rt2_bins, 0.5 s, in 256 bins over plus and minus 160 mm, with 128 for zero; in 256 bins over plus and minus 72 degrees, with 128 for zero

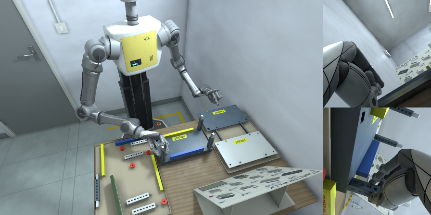R 605 -149 89, 95 -10 -29, 13 99 9, 15, tips 17 41 135, 28 71 138, 7 72 138, -11 43 72. L 451 397 45, 93 -24 -26, -25 7 -96, 0, tips 22 -47 87, 18 -52 135, 7 -47 80, -11 -44 71. Base. Camera 1001 -354 871, -62 34 -71, 50 87 -2

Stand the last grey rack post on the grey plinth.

0 128 128 128 128 128 128 150 122 97 133 129 145 129 128 137 128 128 128 128 128 128 128 128 128 128 255 128 128 128 128 128 128 128 128 128 128 128 128 128 128 128
